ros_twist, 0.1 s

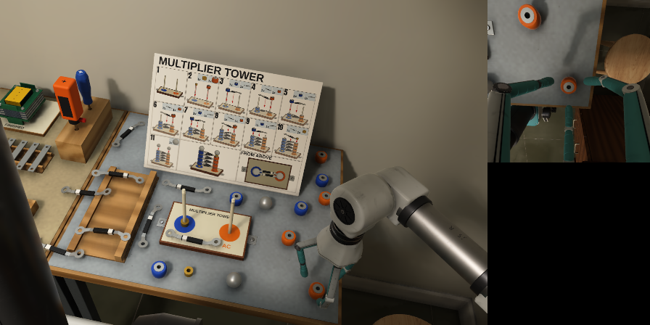R 374 -325 47, 1 0 -100, -45 -89 0, 61, tips 0 -37 200, 32 19 200, -32 19 200. Base. Camera -75 -163 870, 67 5 -74, 17 -98 9

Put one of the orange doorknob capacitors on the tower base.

twist: {linear: {x: 0.001, y: 0.000, z: -0.061}, angular: {x: 0.00, y: 0.00, z: 0.00}}
gripper: {position: 0.050}
thumb: {thumb_x: 0.000, thumb_y: 0.000, thumb_z: 0.000}
index: {index_x: 0.000, index_y: 0.000, index_z: 0.000}
middle: {middle_x: 0.000, middle_y: 0.000, middle_z: 0.000}
cmd_vel: {linear: {x: 0.000, y: 0.000}, angular: {z: 0.00}}
